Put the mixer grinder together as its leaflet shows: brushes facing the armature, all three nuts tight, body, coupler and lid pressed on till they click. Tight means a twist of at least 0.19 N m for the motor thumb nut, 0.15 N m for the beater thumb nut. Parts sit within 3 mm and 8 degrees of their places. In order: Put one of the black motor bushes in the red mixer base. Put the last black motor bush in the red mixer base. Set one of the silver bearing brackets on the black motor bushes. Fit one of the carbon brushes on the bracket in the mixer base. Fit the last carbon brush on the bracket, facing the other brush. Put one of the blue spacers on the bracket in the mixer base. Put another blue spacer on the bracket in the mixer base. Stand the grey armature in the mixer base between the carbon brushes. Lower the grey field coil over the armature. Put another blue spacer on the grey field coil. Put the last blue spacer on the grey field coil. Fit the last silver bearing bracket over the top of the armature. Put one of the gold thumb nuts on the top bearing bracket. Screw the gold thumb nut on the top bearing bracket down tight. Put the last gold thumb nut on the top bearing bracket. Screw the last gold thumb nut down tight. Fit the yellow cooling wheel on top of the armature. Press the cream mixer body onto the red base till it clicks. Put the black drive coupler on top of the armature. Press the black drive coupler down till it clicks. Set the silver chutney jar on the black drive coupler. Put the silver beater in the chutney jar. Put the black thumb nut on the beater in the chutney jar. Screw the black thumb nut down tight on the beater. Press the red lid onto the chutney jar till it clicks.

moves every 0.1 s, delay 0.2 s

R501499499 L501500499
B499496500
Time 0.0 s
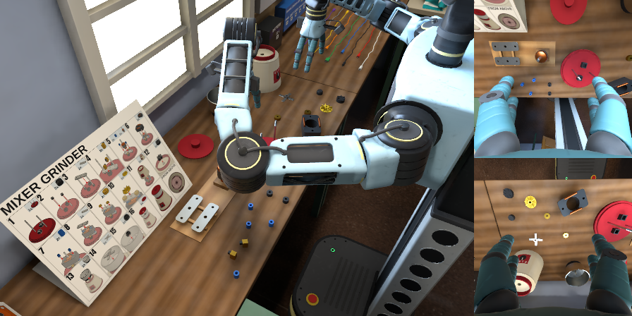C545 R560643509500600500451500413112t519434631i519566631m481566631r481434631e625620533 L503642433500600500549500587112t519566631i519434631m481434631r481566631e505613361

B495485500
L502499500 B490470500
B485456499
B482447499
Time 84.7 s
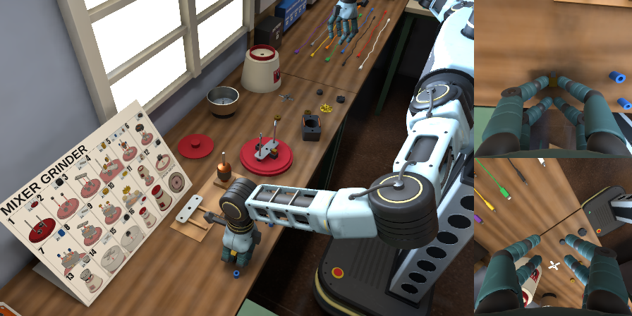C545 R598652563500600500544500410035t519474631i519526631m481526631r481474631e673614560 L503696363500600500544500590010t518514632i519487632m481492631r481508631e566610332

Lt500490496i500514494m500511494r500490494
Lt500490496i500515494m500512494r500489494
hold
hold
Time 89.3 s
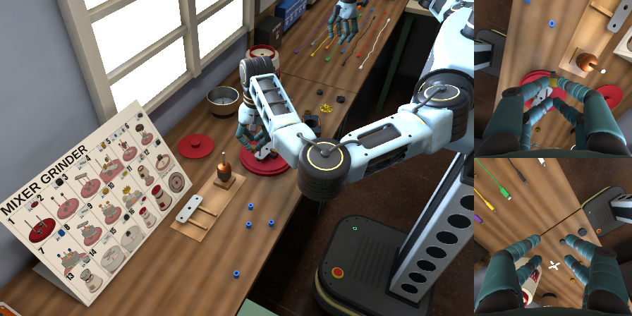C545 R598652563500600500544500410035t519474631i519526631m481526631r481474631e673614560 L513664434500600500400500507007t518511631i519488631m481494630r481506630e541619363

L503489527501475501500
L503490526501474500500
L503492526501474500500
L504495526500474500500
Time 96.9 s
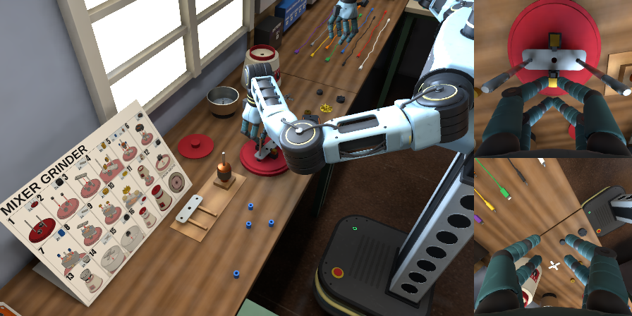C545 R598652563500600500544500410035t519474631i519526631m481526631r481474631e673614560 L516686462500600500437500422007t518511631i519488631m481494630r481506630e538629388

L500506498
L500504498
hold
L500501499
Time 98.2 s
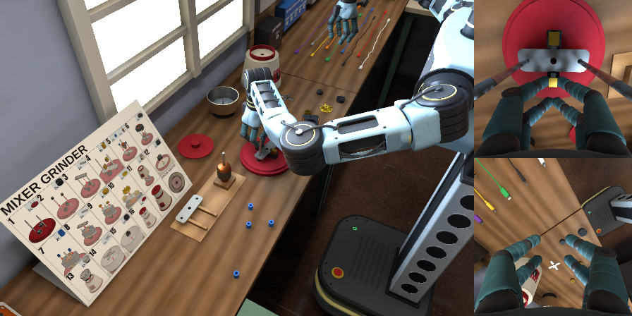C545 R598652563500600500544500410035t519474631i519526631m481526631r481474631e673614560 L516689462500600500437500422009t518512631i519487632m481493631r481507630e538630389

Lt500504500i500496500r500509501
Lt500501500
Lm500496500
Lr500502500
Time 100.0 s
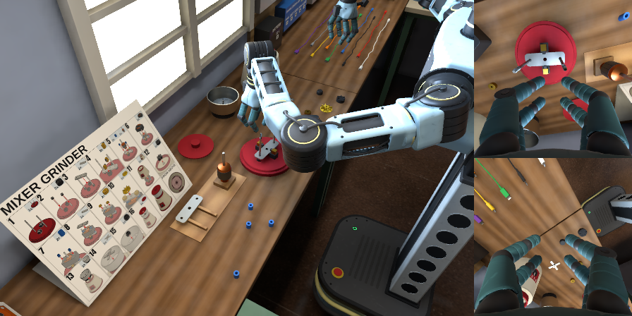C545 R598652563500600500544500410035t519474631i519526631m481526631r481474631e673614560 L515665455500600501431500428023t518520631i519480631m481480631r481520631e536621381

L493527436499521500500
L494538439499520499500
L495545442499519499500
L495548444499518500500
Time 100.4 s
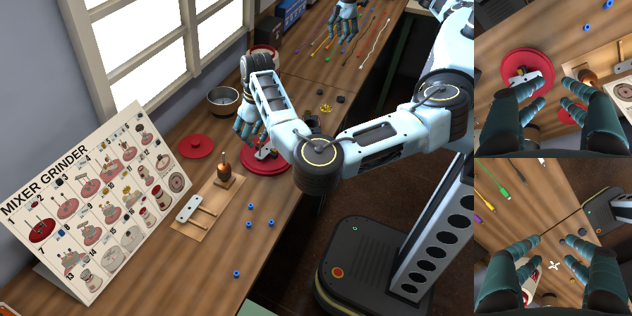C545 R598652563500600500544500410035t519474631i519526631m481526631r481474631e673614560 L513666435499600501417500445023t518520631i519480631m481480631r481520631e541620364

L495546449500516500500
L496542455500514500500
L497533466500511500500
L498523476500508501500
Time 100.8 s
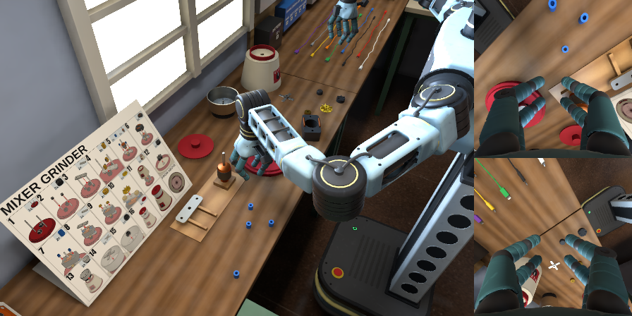C545 R598652563500600500544500410035t519474631i519526631m481526631r481474631e673614560 L511681418500600500407500463024t518520631i519480631m481480631r481520631e548621351

L499513486
hold
hold
hold
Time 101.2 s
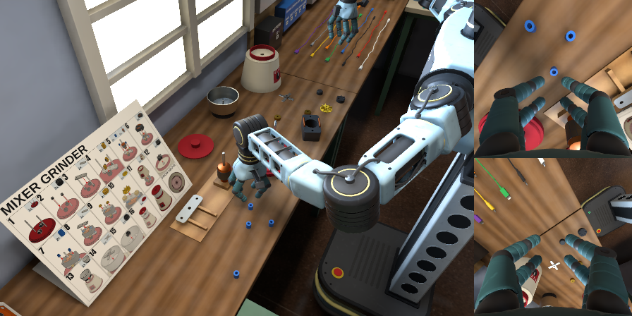C545 R598652563500600500544500410035t519474631i519526631m481526631r481474631e673614560 L509690409500600501404500473024t518520631i519480631m481480631r481520631e552620346

hold
hold
hold
L502499501
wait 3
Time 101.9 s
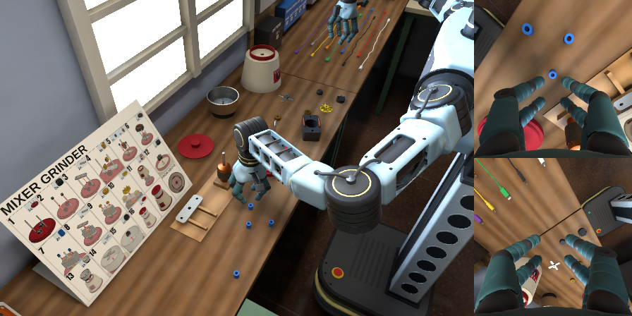C545 R598652563500600500544500410035t519474631i519526631m481526631r481474631e673614560 L509691408500600501404500473024t518520631i519480631m481480631r481520631e552620346

hold
L500502499
L500505499
L500510499
L501514499
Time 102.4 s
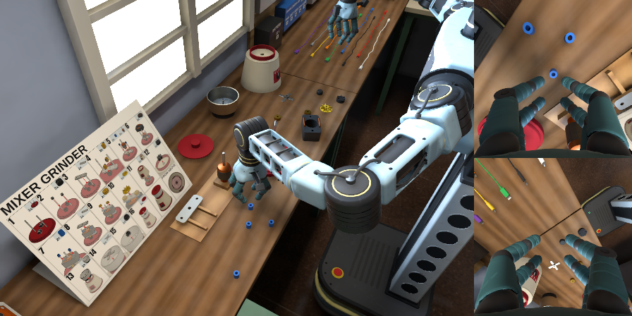C545 R598652563500600500544500410035t519474631i519526631m481526631r481474631e673614560 L510691408500600501404500473024t518520631i519480631m481480631r481520631e552620346

L501517499
L501516499500500500500
L501513499
L500509499
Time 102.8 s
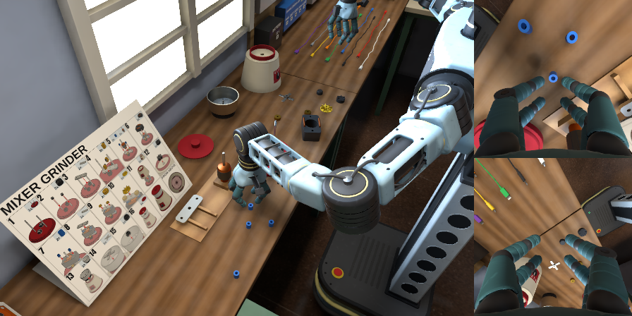C545 R598652563500600500544500410035t519474631i519526631m481526631r481474631e673614560 L510695408500600501404500473024t518520631i519480631m481480631r481520631e552622346

hold
hold
L501500500
Lt500495500i500505500m500505500r500495500
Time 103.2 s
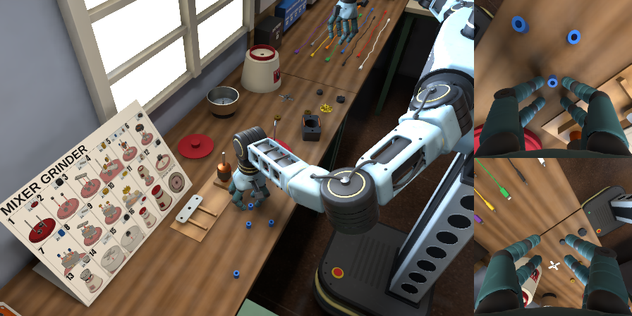C545 R598652563500600500544500410035t519474631i519526631m481526631r481474631e673614560 L509698408500600500404500473024t518520631i519480631m481480631r481520631e552623347

hold
Lt500495500
Lt500495500i500505500m500505500r500495500
Lt500495500i500505500m500505500r500495500
Lt500495500i500505500
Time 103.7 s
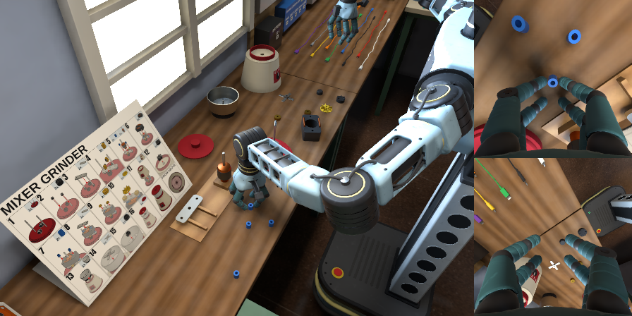C545 R598652563500600500544500410035t519474631i519526631m481526631r481474631e673614560 L509699408500600500404500473015t518515631i519484631m481484631r481516631e552623347

Lt500500499i500499500m500505500r500495500
Lt500501499i500500499m500505500r500495500
Li500500499r500495500
Lm500505500r500495500
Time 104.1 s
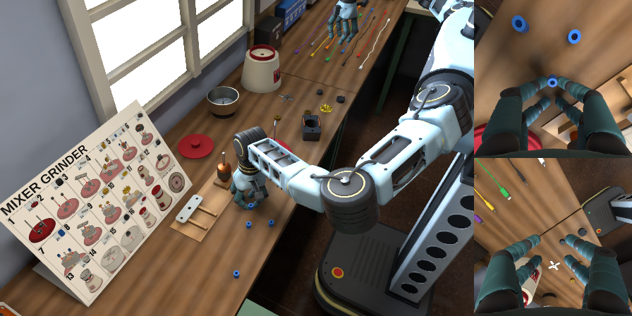C545 R598652563500600500544500410035t519474631i519526631m481526631r481474631e673614560 L509698408500600500404500473011t518512632i519485632m481489631r481511631e552623347

Lt500499499i500503499m500501499r500499499
Lt500495498i500508497m500506497r500495497
Lt500492498i500512496m500510495r500490495
Lt500492497i500513495m500511494r500489494
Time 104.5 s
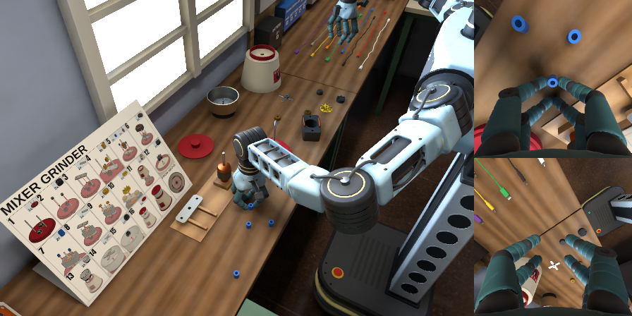C545 R598652563500600500544500410035t519474631i519526631m481526631r481474631e673614560 L509698408500600500404500473012t518514631i519485631m481493631r481507631e552623347

hold
Lm500511495r500489495
hold
hold
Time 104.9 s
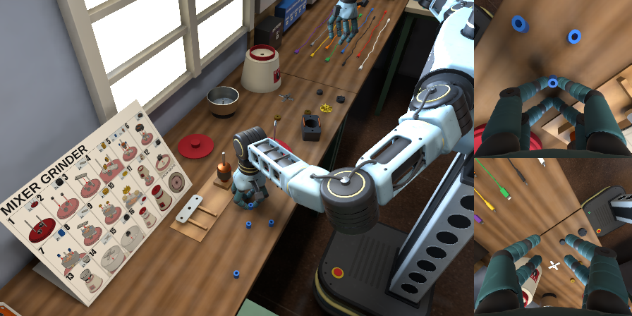C545 R598652563500600500544500410035t519474631i519526631m481526631r481474631e673614560 L509698408500600500404500473008t518512630i519487631m481494630r481506630e552623347

L501497500
L501494500
L502486502500501500500
L504477506500503500500
L507467515500508500500
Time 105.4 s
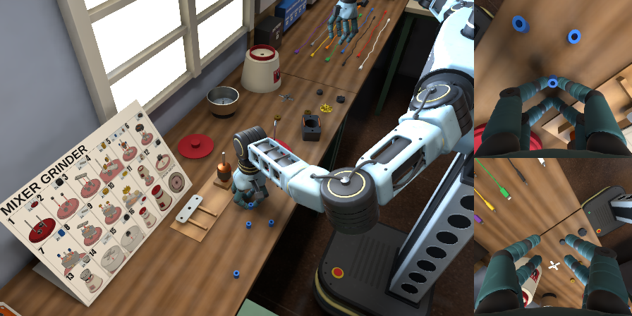C545 R598652563500600500544500410035t519474631i519526631m481526631r481474631e673614560 L509698408500600500404500473008t518512630i519487631m481494630r481505630e552623347

L511459525500512500500
L516453537500517500500e486495517
L520451545500521500500e482496524
L522450550500524500500e479496530
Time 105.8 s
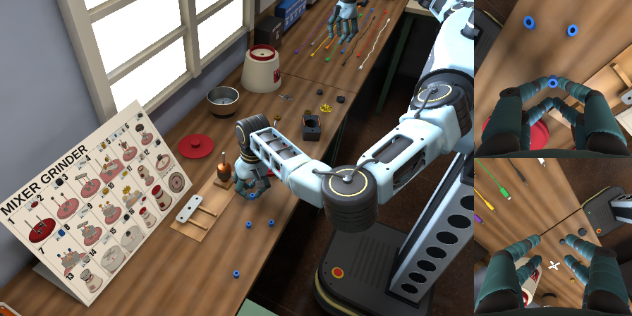C545 R598652563500600500544500410035t519474631i519526631m481526631r481474631e673614560 L511689412500600501402500479008t518512630i519487631m481494630r481505630e551621347

L523451552500525500500
L524454553500526499500
L524459553500526499500
L525468553500526499500
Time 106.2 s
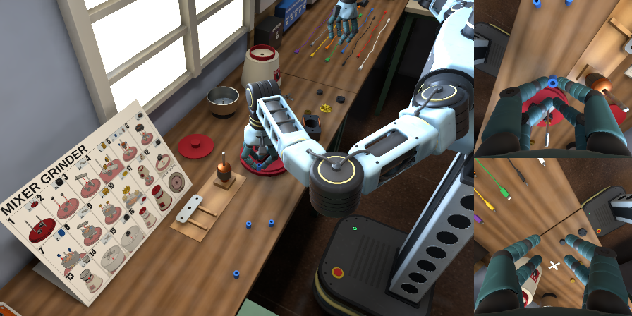C545 R598652563500600500544500410035t519474631i519526631m481526631r481474631e673614560 L517674427499600500400499503008t518512630i519487631m481494630r481505630e545620355

L525478553500526500500
L525487553500527500500
L524493552500526500500
L522497547500524500500
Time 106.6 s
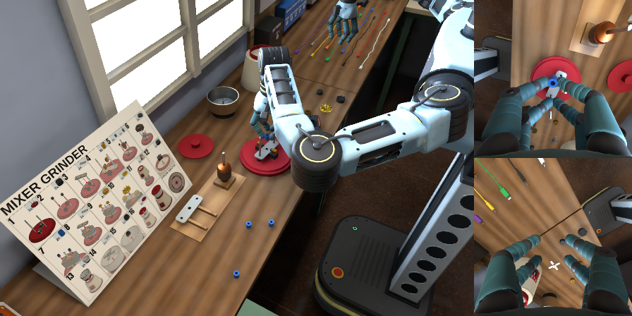C545 R598652563500600500544500410035t519474631i519526631m481526631r481474631e673614560 L525662444500600500405500531008t518512630i519487631m481494630r481505630e539619370

L519499541501521500500
L515500531501516500500
L511501521501511500500
hold
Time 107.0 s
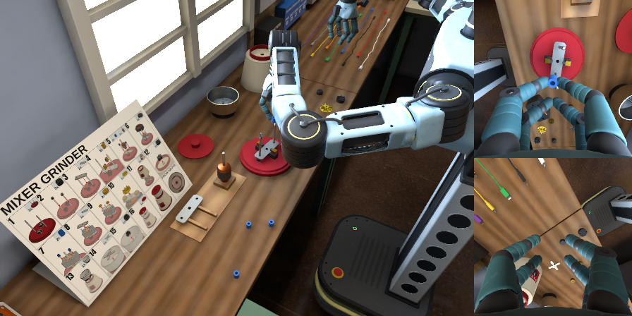C545 R598652563500600500544500410035t519474631i519526631m481526631r481474631e673614560 L532661460500600499417501556008t518512630i519487631m481494630r481505630e536620385

L503500504
hold
hold
hold
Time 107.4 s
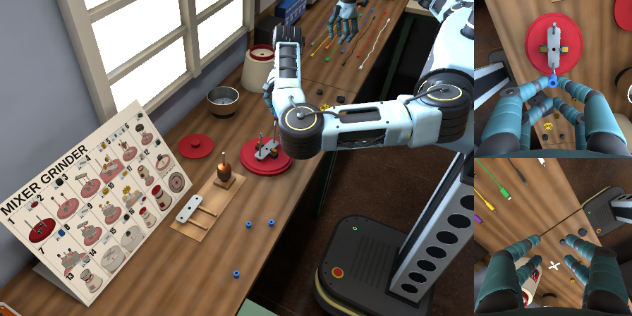C545 R598652563500600500544500410035t519474631i519526631m481526631r481474631e673614560 L534661466500600499423501564008t518512630i519487631m481494630r481505630e536620390

hold
hold
L500500498
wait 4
L500500498
L500502498500501501500
L500504499
L501505499
L501506499
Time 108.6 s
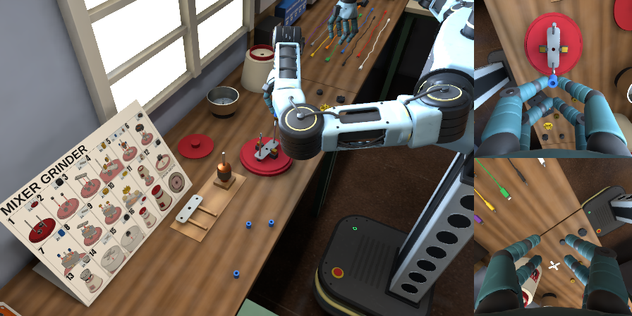C545 R598652563500600500544500410035t519474631i519526631m481526631r481474631e673614560 L534661466500600500423500564008t518512630i519487631m481494630r481505630e536620390

L501506499
L500507499
L500507499
L500507499
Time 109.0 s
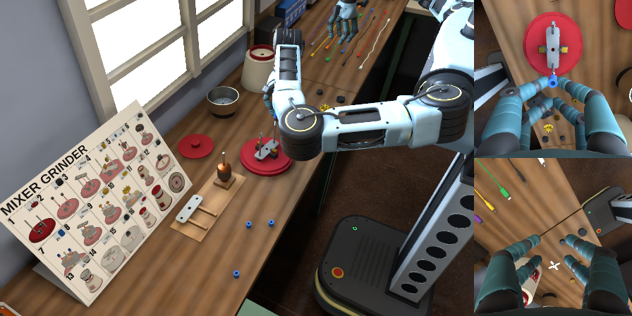C545 R598652563500600500544500410035t519474631i519526631m481526631r481474631e673614560 L534663466500600500423500564008t518512630i519487631m481494630r481505630e536621390

L500507499
L501507499
L501507498
L501505498
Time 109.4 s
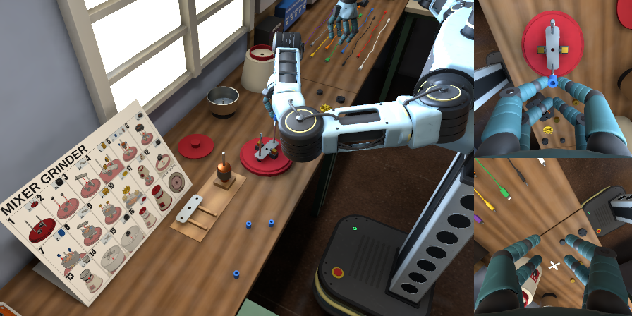C545 R598652563500600500544500410035t519474631i519526631m481526631r481474631e673614560 L534666466500600500423500564008t518512630i519487631m481494630r481505630e536622390

L500504498
L500502499
hold
hold
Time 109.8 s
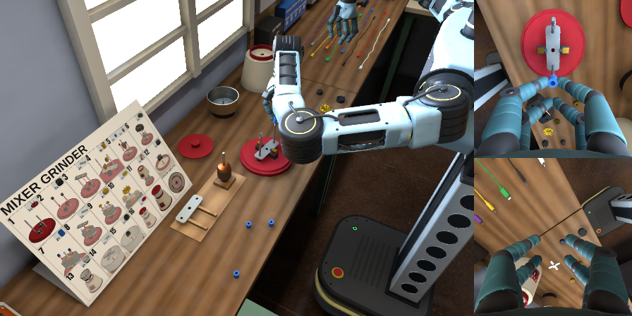C545 R598652563500600500544500410035t519474631i519526631m481526631r481474631e673614560 L534668466500600500423500564008t518512630i519487631m481494630r481505630e536623390

hold
L501500499
L501501499
L501503499
L500505499
L500506499
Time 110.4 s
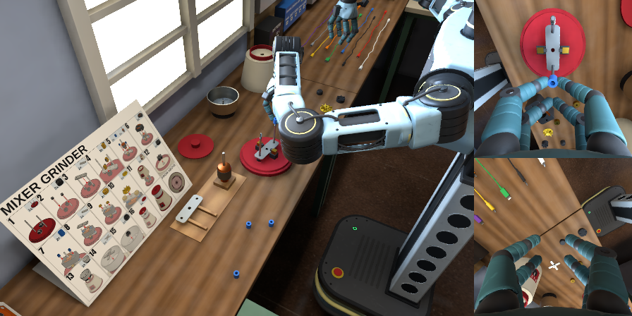C545 R598652563500600500544500410035t519474631i519526631m481526631r481474631e673614560 L534668466500600500423500564008t518512630i519487631m481494630r481505630e536623390

L500507499
L501507499
L501507499
L501506499
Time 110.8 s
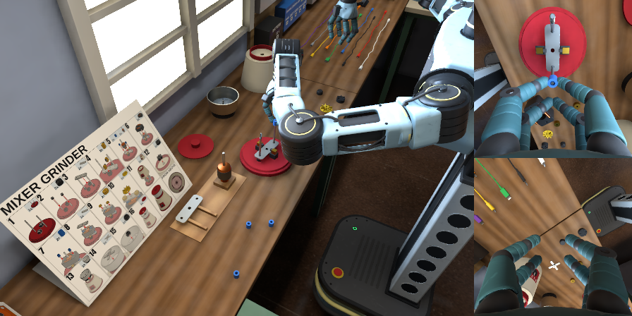C545 R598652563500600500544500410035t519474631i519526631m481526631r481474631e673614560 L534670466500600500423500564008t518512630i519487631m481494630r481505630e536623390

L501505499
L500503499
L500502499
hold
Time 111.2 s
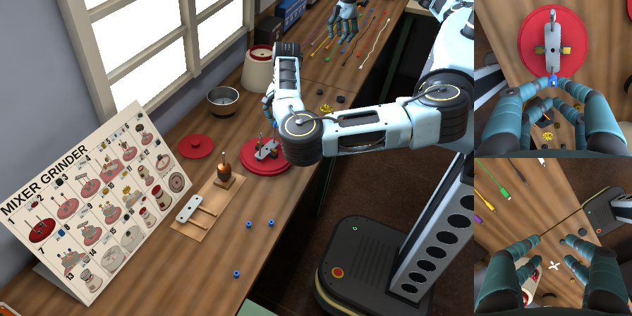C545 R598652563500600500544500410035t519474631i519526631m481526631r481474631e673614560 L534672466500600500423500564008t518512630i519487631m481494630r481505630e536624390

hold
hold
L501502499
L501506499
L501514499
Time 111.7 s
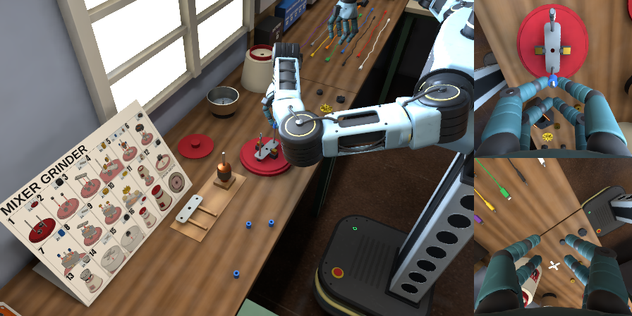C545 R598652563500600500544500410035t519474631i519526631m481526631r481474631e673614560 L534673466500600500423500564008t518512630i519487631m481494630r481505630e536625390

L500521499
L500528499
L501531499
L501529499
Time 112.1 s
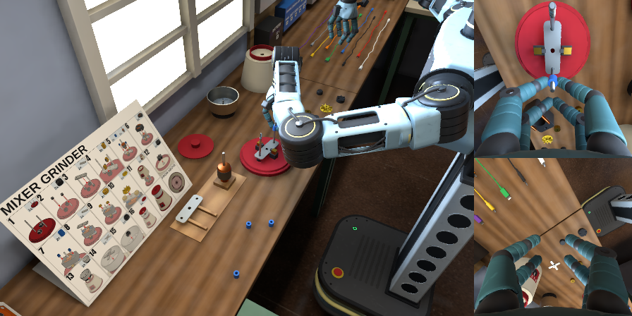C545 R598652563500600500544500410035t519474631i519526631m481526631r481474631e673614560 L534676466500600500423500564008t518512630i519487631m481494630r481505630e537626390

L501525499
L500517499501500500500
L501511499
hold
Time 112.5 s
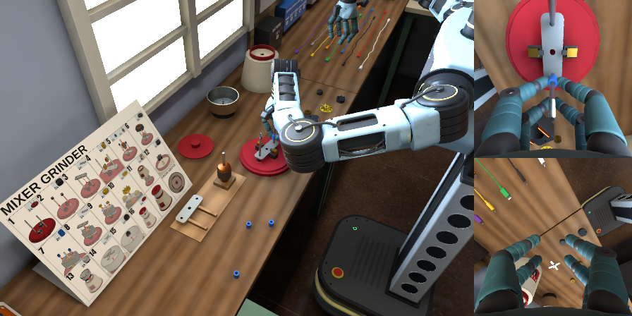C545 R598652563500600500544500410035t519474631i519526631m481526631r481474631e673614560 L534686466500600500423500564008t518512630i519487631m481494630r481505630e538629390

L500502499t500495498i500510496m500508496r500492496
Lt500498500i500503499m500503499r500497499
Lt500501500i500499500m500499500r500501500
Lt500503500i500497500m500497500r500503500
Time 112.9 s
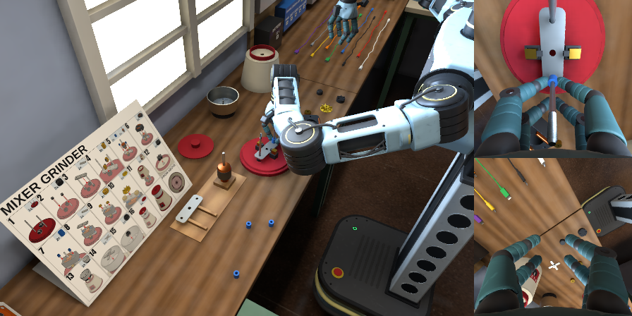C545 R598652563500600500544500410035t519474631i519526631m481526631r481474631e673614560 L534688466500600500423500564008t518512630i519487631m481494630r481506630e538631389

Lt500505500i500495500m500495500r500505500
Lt500507500i500493500m500490500r500511500
Lt500504500i500496500
Li500499500m500492500
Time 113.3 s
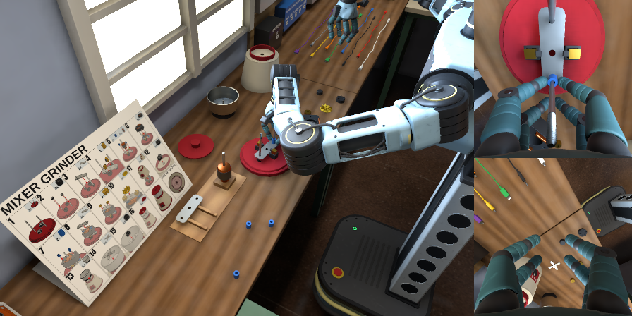C545 R598652563500600500544500410035t519474631i519526631m481526631r481474631e673614560 L534689466500600500423500564014t518515630i519484631m481491630r481508630e538631389

Lr500504500
Lt500500501m500498501
hold
hold
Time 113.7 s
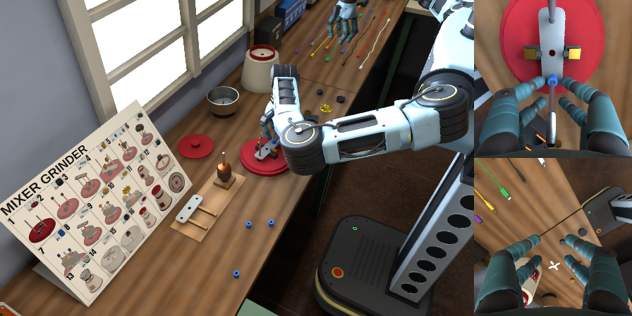C545 R598652563500600500544500410035t519474631i519526631m481526631r481474631e673614560 L534689466500600500423500564022t518519630i519481631m481482630r481518631e538631389

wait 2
L501496499
L501492499
L501482499
L501472499
L501460499
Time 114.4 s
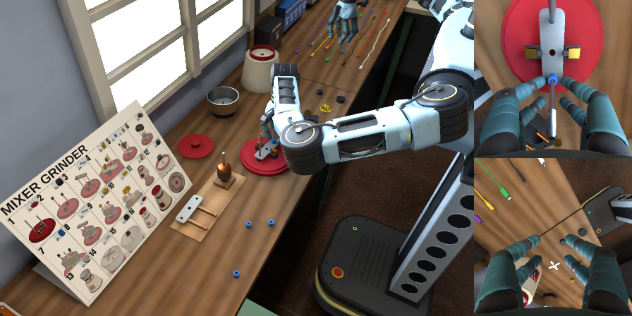C545 R598652563500600500544500410035t519474631i519526631m481526631r481474631e673614560 L534687466500600500423500564021t518519631i519481631m481481631r481519631e538630389

L500451498
L498448494
L496451487t500501500i500499501m500499500r500501501
L492461474
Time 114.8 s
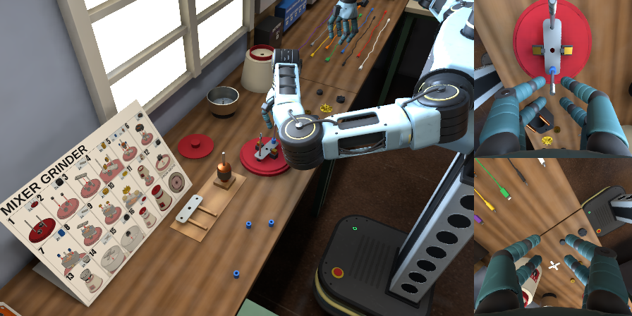C545 R598652563500600500544500410035t519474631i519526631m481526631r481474631e673614560 L534675466500600501423499564021t518519631i519481631m481481631r481519631e537626389

L488471462499501499500i500499500
L483484448
L479493438499502500500
L477503432499502500500
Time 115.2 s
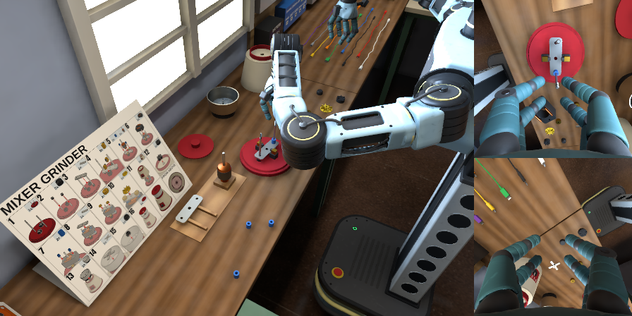C545 R598652563500600500544500410035t519474631i519526631m481526631r481474631e673614560 L531663458500600501423499564023t518520631i519480631m481480631r481520631e536621384

L477510431
L478518432499502499500
L478524434
L479528435500502500500
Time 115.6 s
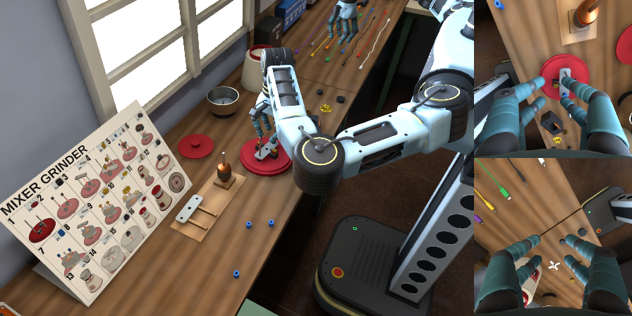C545 R598652563500600500544500410035t519474631i519526631m481526631r481474631e673614560 L524663438500600500425500566023t518520631i519480631m481480631r481520632e540619366

L479531436
L479532436500502501500
L479533436
L479533436499502500500
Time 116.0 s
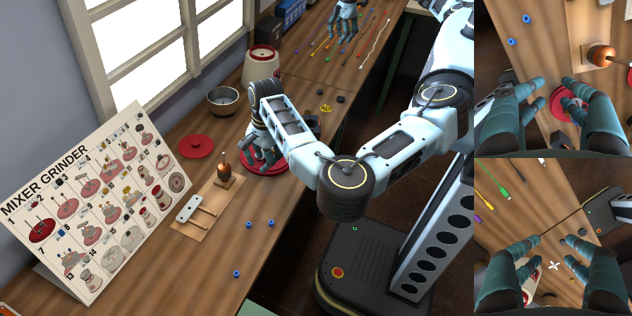C545 R598652563500600500544500410035t519474631i519526631m481526631r481474631e673614560 L517672417500600501426500567023t518520631i519480631m481480631r481520632e549618349

L480532437
L482530442499502501500
L484526450
L488520462
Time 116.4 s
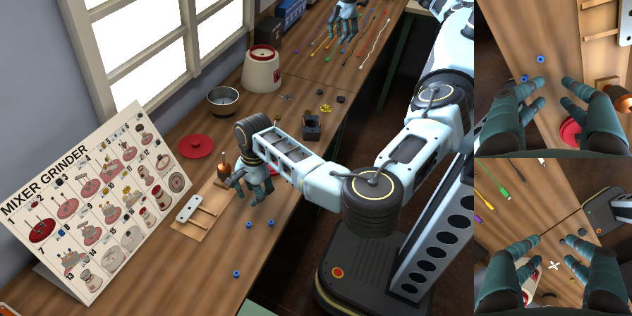C545 R598652563500600500544500410035t519474631i519526631m481526631r481474631e673614560 L510683398501600500427500569023t518520631i519480631m481480631r481520632e557615340

L492514473
hold
L498503493
hold
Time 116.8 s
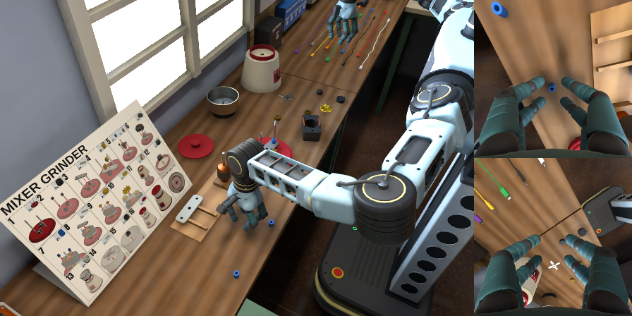C545 R598652563500600500544500410035t519474631i519526631m481526631r481474631e673614560 L506690386500600500428500570023t518520631i519480631m481480631r481520632e561613336

L501500499500500500500
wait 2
L501502500
L500505500
L500510501
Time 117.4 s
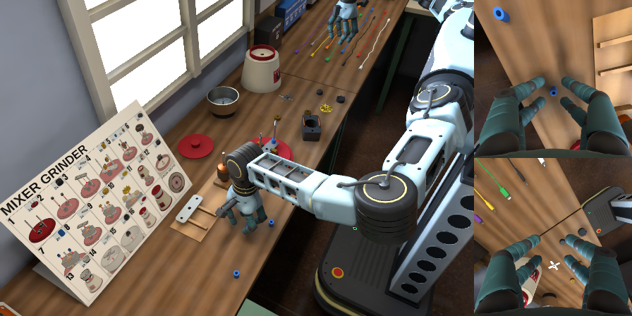C545 R598652563500600500544500410035t519474631i519526631m481526631r481474631e673614560 L506690384500600500428500570023t518520631i519480631m481480631r481520632e561613336

L501514501
L501517501
L501517500
L501514500
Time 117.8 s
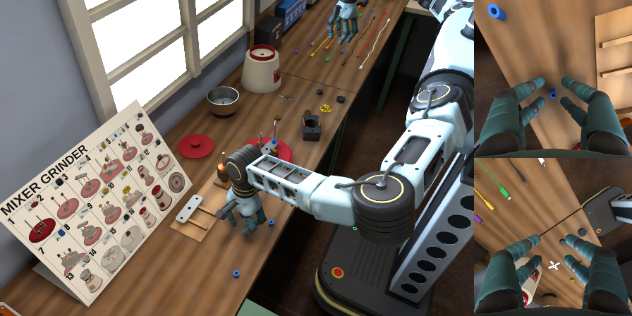C545 R598652563500600500544500410035t519474631i519526631m481526631r481474631e673614560 L506693385500600500428500570023t518520631i519480631m481480631r481520632e560614337

L501509500
hold
hold
hold
